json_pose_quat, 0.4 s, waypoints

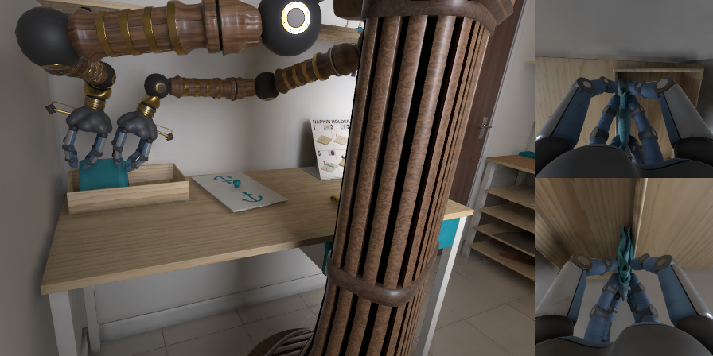R 717 258 154, 17 41 -90, -39 87 32, 26, tips 0 -30 179, 29 0 179, 4 16 182, -16 -4 182. L 765 367 163, 10 26 -96, 93 32 18, 25, tips 0 27 179, 27 0 179, 3 -17 182, -16 3 182. Base. Camera -324 824 498, 57 -76 -32, -78 -62 7
{"right": {"position": [0.717, 0.258, 0.154], "rotation": [0.126, -0.176, 0.958, 0.188], "gripper": 0.026, "thumb": [0.000, -0.030, 0.179], "index": [0.029, 0.000, 0.179], "middle": [0.004, 0.016, 0.182], "ring": [-0.016, -0.004, 0.182]}, "left": {"position": [0.765, 0.367, 0.163], "rotation": [0.036, -0.565, -0.813, -0.138], "gripper": 0.025, "thumb": [0.000, 0.027, 0.179], "index": [0.027, 0.000, 0.179], "middle": [0.003, -0.017, 0.182], "ring": [-0.016, 0.003, 0.182]}, "base": [0.000, 0.000, 0.000]}

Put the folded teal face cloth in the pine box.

{"right": {"position": [0.790, 0.225, 0.092], "rotation": [0.091, -0.178, 0.956, 0.216], "gripper": 0.012, "index": [0.030, 0.000, 0.179], "middle": [0.000, 0.010, 0.179], "ring": [-0.010, 0.000, 0.179]}, "left": {"position": [0.839, 0.334, 0.099], "rotation": [0.080, -0.563, -0.811, -0.140], "gripper": 0.010, "thumb": [0.000, 0.028, 0.179], "middle": [0.000, -0.010, 0.179], "ring": [-0.010, 0.000, 0.179]}}
